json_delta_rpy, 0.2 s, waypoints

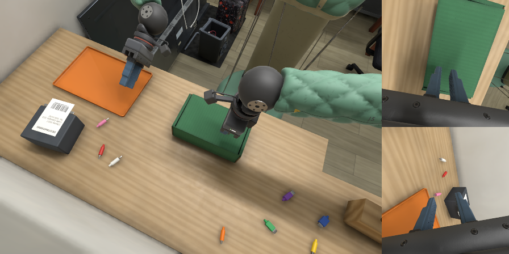R 760 -350 120, 87 9 -49, 48 5 87, 37. L 729 -20 129, 1 -13 -99, -99 -12 0, 16. Base. Camera 1015 1 677, -38 -17 -91, -52 85 6

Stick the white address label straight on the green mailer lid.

{"right": {"position": {"x": 22.8, "y": -47.9, "z": -1.3}, "rotation": {"roll": 0.8, "pitch": -7.6, "yaw": -0.1}}, "left": {"position": {"x": 15.1, "y": -34.4, "z": 10.7}, "rotation": {"roll": 7.2, "pitch": 0.8, "yaw": 0.0}}}
